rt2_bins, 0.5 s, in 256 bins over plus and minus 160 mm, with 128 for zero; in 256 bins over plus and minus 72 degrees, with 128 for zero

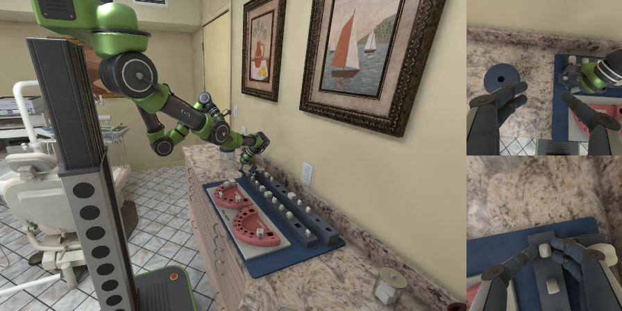R 631 120 61, 17 33 -93, 98 -12 14, 21, tips 0 -19 146, 12 19 147, -12 18 147. L 550 220 267, 50 0 -87, -2 -100 -1, 52, tips 0 35 145, 12 -34 147, -12 -34 147. Base. Camera 108 -921 634, 35 86 -37, 93 -38 1

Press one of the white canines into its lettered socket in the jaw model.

0 128 128 127 128 128 128 255 128 131 127 128 122 128 128 126 128 128 128 128 128 128 128 149 128 128 128 128 128 128 128 128 128 128 128 128
